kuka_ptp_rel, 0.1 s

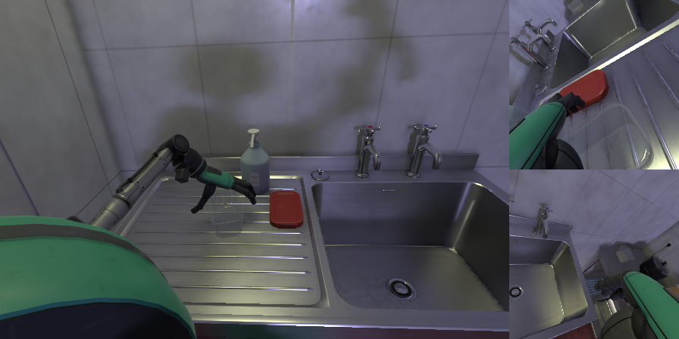R joints 122 1 -83 47 -100 90 -135, 589 28 444, 0 0 -100, 100 0 0, 96, tips 15 -12 123, 21 106 124, 4 106 125, -13 107 122, -28 104 102. L joints 11 60 18 65 84 -80 -61, 427 601 53, 1 -1 -100, -87 50 -1, 96, tips 15 36 107, 21 -129 108, 4 -130 108, -13 -130 105, -31 -125 83. Torso joints 319. Camera 87 69 508, 57 67 -47, 74 -67 -4

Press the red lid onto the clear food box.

R: PTP_REL {A1 0.00, A2 0.05, A3 0.00, A4 0.07, A5 0.00, A6 0.01, A7 0.03}
L: PTP_REL {A1 -0.81, A2 0.32, A3 0.96, A4 1.42, A5 0.11, A6 -0.51, A7 1.11}
L: SET_thumb({thumb_x 0.1, thumb_y -4.4, thumb_z 3.5})
L: SET_index({index_x 0.0, index_y 3.5, index_z 2.6})
L: SET_middle({middle_x 0.0, middle_y 3.5, middle_z 3.1})
L: SET_ring({ring_x 0.0, ring_y 4.9, ring_z 3.6})
L: SET_little({little_x 0.9, little_y 4.1, little_z 4.0})
